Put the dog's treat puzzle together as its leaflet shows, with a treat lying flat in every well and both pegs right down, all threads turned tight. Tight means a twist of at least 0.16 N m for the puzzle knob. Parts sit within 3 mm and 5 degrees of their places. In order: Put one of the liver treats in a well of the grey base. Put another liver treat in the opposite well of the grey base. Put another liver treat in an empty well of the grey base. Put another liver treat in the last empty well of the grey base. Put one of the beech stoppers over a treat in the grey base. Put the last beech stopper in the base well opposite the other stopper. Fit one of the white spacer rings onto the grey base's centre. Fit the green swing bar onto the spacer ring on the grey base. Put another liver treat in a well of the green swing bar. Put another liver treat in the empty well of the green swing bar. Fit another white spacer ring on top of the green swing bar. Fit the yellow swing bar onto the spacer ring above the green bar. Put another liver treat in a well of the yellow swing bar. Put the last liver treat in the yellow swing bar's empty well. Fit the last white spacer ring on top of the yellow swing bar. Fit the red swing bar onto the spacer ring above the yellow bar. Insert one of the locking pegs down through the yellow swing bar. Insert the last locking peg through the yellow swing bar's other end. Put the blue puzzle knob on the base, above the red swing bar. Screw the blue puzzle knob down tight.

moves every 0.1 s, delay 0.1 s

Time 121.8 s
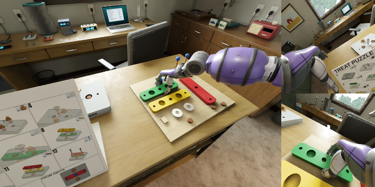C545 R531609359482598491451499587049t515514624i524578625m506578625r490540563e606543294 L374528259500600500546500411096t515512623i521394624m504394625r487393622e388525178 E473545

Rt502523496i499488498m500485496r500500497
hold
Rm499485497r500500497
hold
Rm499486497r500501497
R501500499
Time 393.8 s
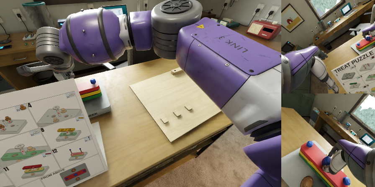C545 R430585336500600500447500585015t516526624i515569625m507544563r490543556e519525314 L374528258500600500546500411096t515512623i521394624m504394625r487393622e388525178 E473545

R501499501500502499500
hold
hold
Rt500521493i503478493m500501500
Rt500508498i501492498
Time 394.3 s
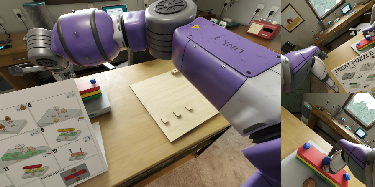C545 R430585336501600500451500587015t516526624i515569625m507544563r490543556e518525314 L374528258500600500546500411096t515512623i521394624m504394625r487393622e388525178 E473545

Rt500499500i500501500m500499500
Rt500499500m500499500
Rt500499500i500502500
Rt499499500i500502500
Rt499495500i500505500m500500501r500500501
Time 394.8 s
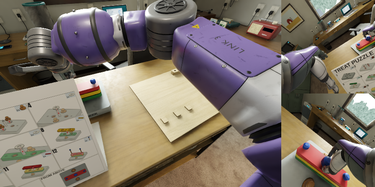C545 R430585337501600500451500587020t517523624i515571625m507544563r490543556e518525314 L374528258500600500546500411096t515512623i521394624m504394625r487393622e388525178 E473545

Rt498493500i500505500m500499506r500499505
Rt499495500i500502500m500499507r500499506
Rt499498500m500499507r500499505
Rm499501505r500499505
Rm499501504r500499504
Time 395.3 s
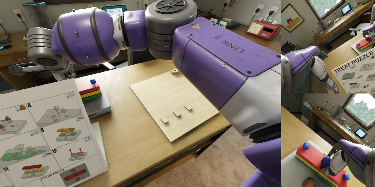C545 R430585337501600500451501587027t515517624i515575625m507543572r490541563e518525314 L374528258500600500546500411096t515512623i521394624m504394625r487393622e388525178 E473545

Rt500501500i500501500r500499503
hold
Rr500500501
R500500499500498500500
R500501499500481500500
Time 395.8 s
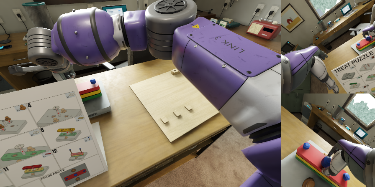C545 R430585336501600500450501586027t515518624i515576625m506544574r490540566e518525314 L374528258500600500546500411096t515512623i521394624m504394625r487393622e388525178 E473545

R500501500500462500500e522504509
R501500501500456501500
R500499501500457501500
R500500501499458500500
R500499501499460500500
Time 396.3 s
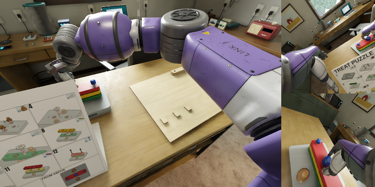C545 R430586336501600500404501529027t515518624i515576625m506544574r490540566e526532318 L374529259500600500546500411096t515512623i521394624m504394625r487393622e388526178 E473545

R500500501499458501500
R500501501500457501500
R500501501500458500500
R500500499500472500500
hold
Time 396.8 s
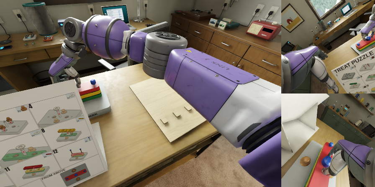C545 R430586336500600499409500459027t515518624i515576625m506544574r490540566e514540313 L374529259500600500546500411096t515512623i521394624m504394625r487393622e388526178 E473545

hold
R500500501501500500500
hold
hold
hold
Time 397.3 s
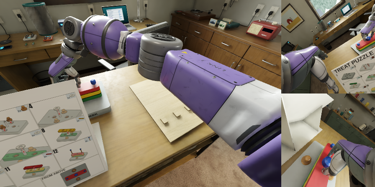C545 R430586337500600500409500458027t515518624i515576625m506544574r490540566e513539312 L374529259500600500546500411096t515512623i521394624m504394625r487393622e388526178 E473545

hold
Rt500505500i500495500
hold
Rt500505500
Rt500504500i500495500
Rt500504500
Rt500501500i500495500
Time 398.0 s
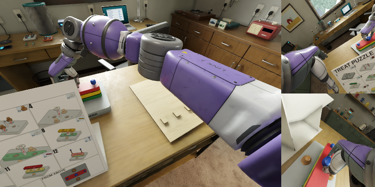C545 R430586337500600500409500458017t515524625i515570626m506544574r490540566e513539312 L374529259500600500546500411096t515512623i521394624m504394625r487393622e388526178 E473545

Rt500508498i501492498m500500499r500500499
Rt501519495i502482495m500500497r500500497
Rt503528490i504473490
Ri504474491m500500497r500500497
Rt503528491i504473491m500500497r500500497
Rt503527491m500500497
Rm500500497r500500497
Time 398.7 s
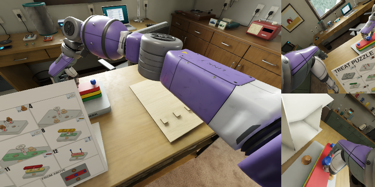C545 R430586337500600500409500458015t515526624i516569625m506544569r490540561e513539312 L374529259500600500546500411096t515512623i521394624m504394625r487393622e388526178 E473545

Ri504473490m500500497r500501497
hold
R500500500500508500500m500500497r500501498
R500500500500523500500e526496513
R500499500500534500500m500501498r500501498
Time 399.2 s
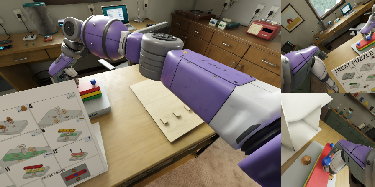C545 R430586337501600500404501474015t515526624i517569625m506544564r490542557e519538315 L374528259500600500546500411096t515512623i521394624m504394625r487393622e388526178 E473545

R501499500500538500500
R500500500500540500500
R500500500500540500500e508474501
R500499500500540501500
R500500500500540500500t505527490m500500499r500501500
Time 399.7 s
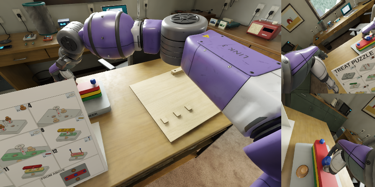C545 R430585337501600500407501538015t515526624i517569625m506545563r490542556e526527317 L374528258500600500546500411096t515512623i521394624m504394625r487393622e388526178 E473545

R500500500500540500500
R500499500500540500500
R500499500500532500500
R500499500500517500500
hold
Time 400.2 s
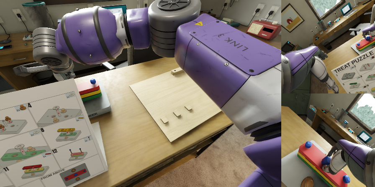C545 R430585337501600500449500586015t516526624i517569625m506545562r490543556e518524314 L374528258500600500546500411096t515512623i521394624m504394625r487393622e388525178 E473545

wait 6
Rt502516496i501485496
Rt500501500i500499500
Rt500499500i500501500
R500499500t500499500i500501500
Rt500499500i500501500
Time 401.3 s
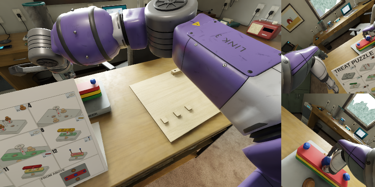C545 R430585337500600500451500587019t517523624i517571626m506545562r490543556e518524314 L374528258500600500546500411096t515512623i521394624m504394625r487393622e388525178 E473545

Rt500498500i500502500
Rt500493500i500506500m500499504r500499503
Rt499494500i499505500m500498507r500498506
Rt499497500i498502500m500498507r500497507
Rm500500506r500498506
Rm500501505r500499504
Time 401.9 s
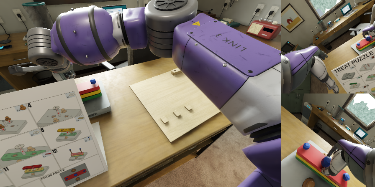C545 R430585337500600500451500587026t516518624i516576626m506543570r490540563e518524314 L374528258500600500546500411096t515512623i521394624m504394625r487393622e388525178 E473545

hold
hold
Rm500500501r500500501
hold
R500501500
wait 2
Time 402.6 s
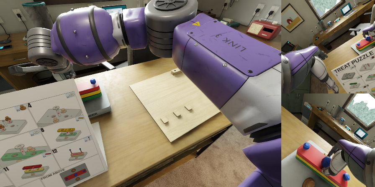C545 R430585337501600500451500587026t516518624i515575626m506543574r490540566e518524314 L374528258500600500546500411096t515512623i521394624m504394625r487393622e388525178 E473545

hold
R500500500500480500500e512498505
R500500500500459500500
R501499501500454500500
R501500501499456501500
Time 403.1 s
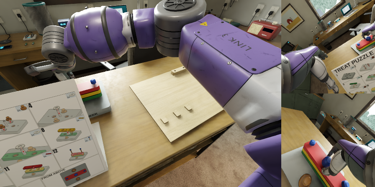C545 R430585336502600500417501556026t516518624i515576626m506543574r490540566e524526317 L374528259500600500546500411096t515512623i521394624m504394625r487393622e387526178 E473545

R500500500499458501500
R500500501500459501500
R499499501500459501500
R499500501500457500500
R500501500500458500500
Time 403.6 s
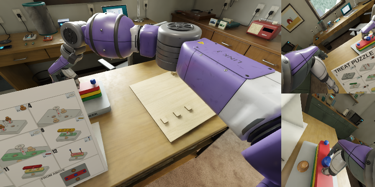C545 R430585337501600500402501482026t516518624i515576626m506543574r490540566e521537316 L374528258500600500546500411096t515512623i521394624m504394625r487393622e387526178 E473545

R500501499500473500500
R500500499500490500500
hold
hold
hold
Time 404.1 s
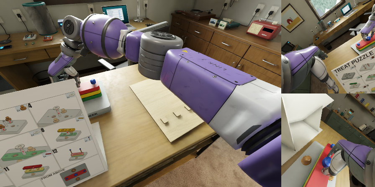C545 R430585336500600500409500458026t516518624i515576626m506543574r490540566e514539312 L374528259500600500546500411096t515512623i521394624m504394625r487393622e388526178 E473545

hold
Rt500505500i500495500
hold
Rt500505500i500494500
Rt499504500i499494500
Rt499504500i499499500
Rt500509498i501490498m500500499r500500499
Rt502518495i503481494m500500497r500500497
